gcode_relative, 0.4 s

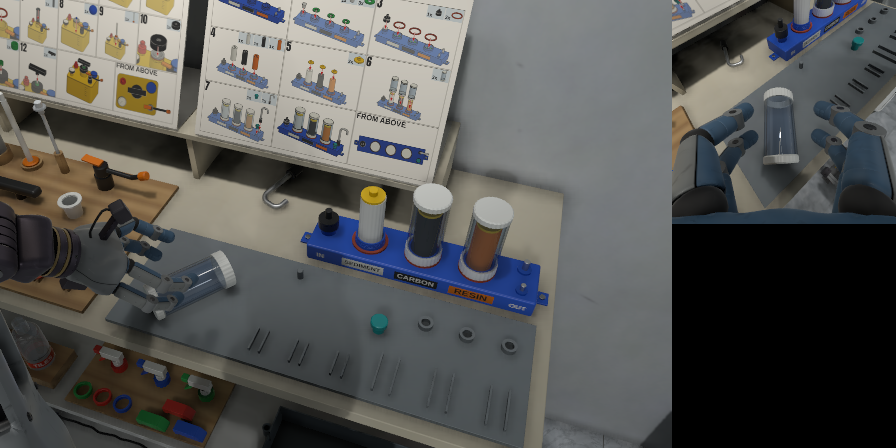R 722 216 109, 60 -45 -66, -64 -76 -8, 66, tips 19 -41 146, 18 41 146, -18 41 146, -18 -41 146. Camera 287 -162 748, 66 21 -72, 32 -95 2

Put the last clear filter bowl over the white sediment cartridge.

G91 G1 X-6.0 Y10.9 Z-7.3 A-0.8 B0.8 C1.8 S66.4
